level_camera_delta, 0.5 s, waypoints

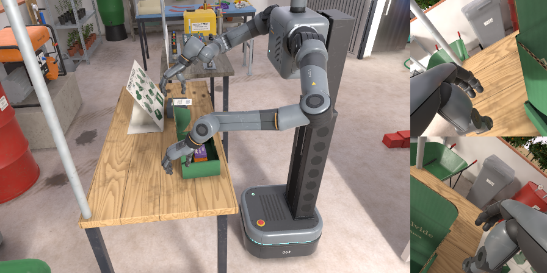R -161 580 1251, 1 100 -8, -99 0 -15, 64, tips 17 6 123, 27 87 125, 6 87 124, -16 87 121. L -124 712 884, -2 98 17, 99 0 14, 47, tips 17 -15 124, 26 -78 125, 6 -79 125, -15 -78 121. Base. Camera 1655, -2 55 83, 100 3 0

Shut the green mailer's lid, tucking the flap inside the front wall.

R489436413501500500501t500500500i500500500m500500500r500500500 L500500500501500500500t500500500i500500500m500500499r500500500 B500500500
